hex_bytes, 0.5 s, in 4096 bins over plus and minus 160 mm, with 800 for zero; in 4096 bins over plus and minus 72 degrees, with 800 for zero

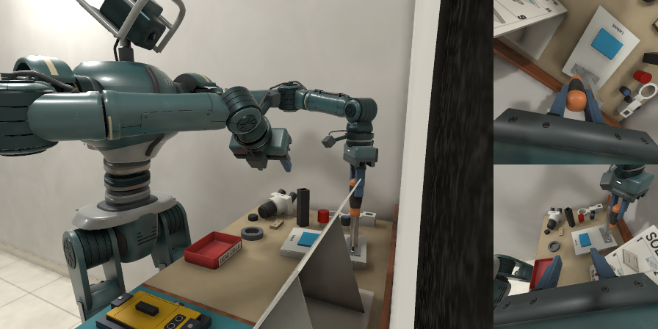R 58 123 650, 33 59 74, 91 -1 -41, 54. L 287 215 758, 0 100 0, 5 0 100, 29. Base. Camera 418, 0 18 98, 100 2 0

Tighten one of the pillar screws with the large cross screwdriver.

8008008008008008008168037FC7A18037F980EFCB800800800
